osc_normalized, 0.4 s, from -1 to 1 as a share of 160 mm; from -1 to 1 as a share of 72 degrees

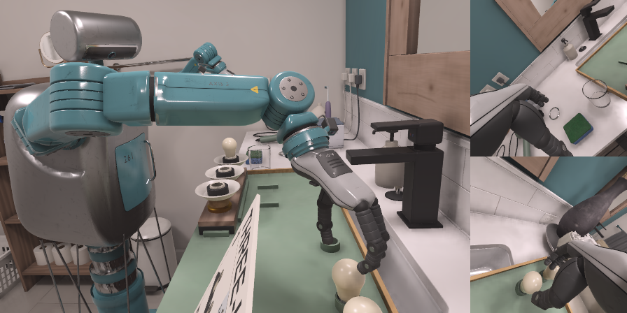R 652 -453 117, 0 0 -100, 54 -84 0, 56, tips 15 11 124, 24 82 125, 7 83 126. L 428 333 227, 0 0 -100, -100 0 0, 96, tips 15 12 123, 21 -106 124, 4 -106 125. Base. Camera 567 -836 368, -14 95 -28, 99 11 -9

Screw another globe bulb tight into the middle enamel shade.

[0.010, 0.006, -0.052, 0.002, 0.006, 0.009, -0.18, 0.000, 0.000, 0.000, 0.000, 0.000, 0.000, 0.000, 0.000, 0.000, 0.000, 0.000, 0.000, 0.000, 0.000, 0.000, -1.00, 0.000, 0.000, 0.000, 0.000, 0.000, 0.000, 0.000, 0.000, 0.000, 0.000, 0.000, 0.000]
